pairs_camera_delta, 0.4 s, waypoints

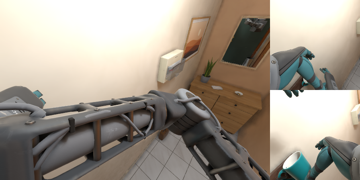R -284 47 210, -87 30 39, 19 -53 83, 96, tips 15 -12 123, 21 106 124, 4 106 125, -13 107 122. L -199 -113 92, 0 81 59, 46 52 -72, 96, tips 15 12 123, 21 -106 124, 4 -106 125, -13 -107 122. Base. Camera 1115, 0 -80 -59

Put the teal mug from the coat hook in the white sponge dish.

R: position x=-6 y=-19 z=-32 rotation rx=-0.5 ry=-0.5 rz=+1.5 | L: position x=+0 y=+0 z=+0
